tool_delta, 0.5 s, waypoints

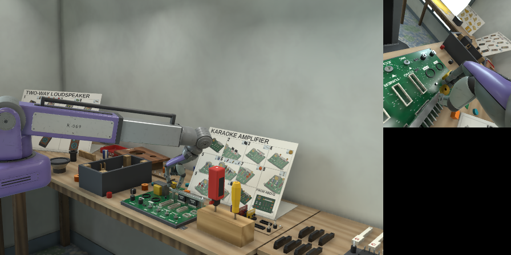R -56 570 1609, 0 100 -1, -89 0 45, 21, tips 15 27 122, 24 63 123, 6 63 123, -8 31 78, -18 32 70. Base. Camera 646, 1 21 98, 100 -3 0

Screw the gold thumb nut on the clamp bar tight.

R500500500499499616482t501515495i498491498m500491496r500498493l502498492 B500500500
